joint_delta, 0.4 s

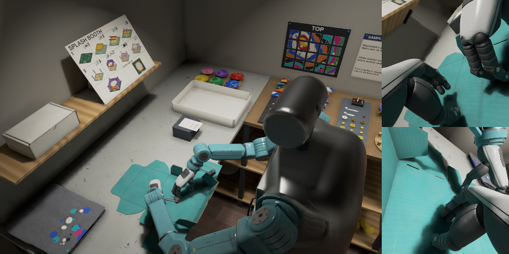R joints 33 13 -40 86 40 -66 -21, 476 -33 18, 0 0 -100, 54 84 0, 37, tips 15 21 125, 21 73 125, 4 73 125. L joints 50 21 -61 70 59 -34 -13, 574 42 35, 16 -18 -97, -65 72 -24, 40, tips 15 -20 124, 21 -74 126, 4 -74 125. Torso joints 386. Base. Camera 0 692 1129, 39 -66 -64, -88 -47 -5

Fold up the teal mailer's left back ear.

R490500496484495514493501t501499500i500501500m501500501 L500518504512515496490501t500500500i500500500m500501501 B500500500
